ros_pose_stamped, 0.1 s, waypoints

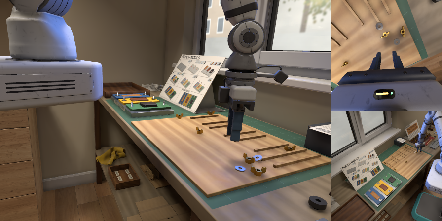R 387 -345 86, 1 1 -100, -70 -71 -1, 32. Base. Camera -95 -633 270, 64 73 -24, 76 -65 5
pose: {position: {x: 0.3867, y: -0.3452, z: 0.0861}, orientation: {x: -0.924, y: 0.381, z: -0.002, w: 0.006}}
gripper: {position: 0.0324}
base: {forward: 0.0000, left: 0.0000, turn_left: 0.000}

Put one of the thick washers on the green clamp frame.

pose: {position: {x: 0.3713, y: -0.3853, z: 0.0658}, orientation: {x: -0.927, y: 0.375, z: -0.001, w: 0.001}}
base: {forward: -0.0007, left: 0.0000, turn_left: -0.001}
